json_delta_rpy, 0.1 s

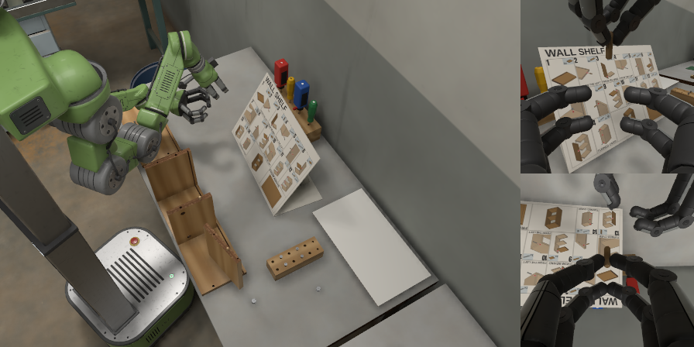R 556 -102 303, 40 -14 -91, 34 94 0, 4, tips 18 -9 147, 18 10 147, -18 6 146, -18 -7 146. L 531 -71 221, 50 -86 0, -86 -50 0, 31, tips 18 23 131, 18 -23 130, -18 -23 131, -18 22 130. Base. Camera -176 -936 1389, 43 38 -82, 66 -75 0

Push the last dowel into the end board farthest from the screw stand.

{"right": {"grip": 0.00}, "left": {"position": {"x": -3.3, "y": 7.1, "z": -0.6}}}
